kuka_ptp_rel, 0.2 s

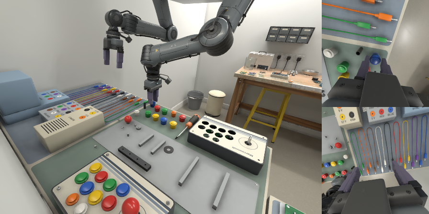R joints -31 -6 8 136 8 -95 -19, 275 -290 223, 17 0 -99, 0 -100 0, 94. L joints 29 -3 -94 74 -65 -57 66, 173 -99 36, 0 0 -100, -100 0 0, 34. Torso joints 653. Base. Camera 750 375 400, -71 -51 -48, -60 80 4

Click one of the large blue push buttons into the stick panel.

L: PTP_REL {A1 0.02, A2 -0.03, A3 0.02, A4 -0.05, A5 -0.01, A6 0.02, A7 -0.02}
L: GRIP(0.0)
